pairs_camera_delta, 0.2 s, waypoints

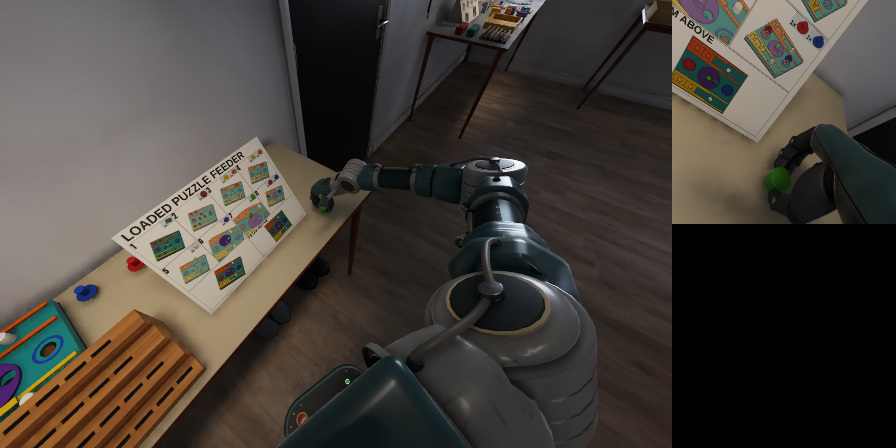R -44 -60 840, 0 57 82, -78 -51 36, 23, tips 15 27 124, 23 65 125, 6 65 125, -9 40 58, -21 40 53. Base. Head -34 54. Camera 690, 0 -58 -82

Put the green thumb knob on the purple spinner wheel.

position x=-12 y=-24 z=-40 rotation rx=+0.0 ry=-3.2 rz=-4.4 grip=-15 thumb thumb_x=+1 thumb_y=+9 thumb_z=-2 index index_x=-1 index_y=-5 index_z=-1 middle middle_x=+0 middle_y=-4 middle_z=-1 ring ring_x=+0 ring_y=+1 ring_z=-1 little little_x=+0 little_y=+0 little_z=-1 | base forward=+0 left=+0 turn_left=+0.0 | head pan=+0.1 tilt=+0.0
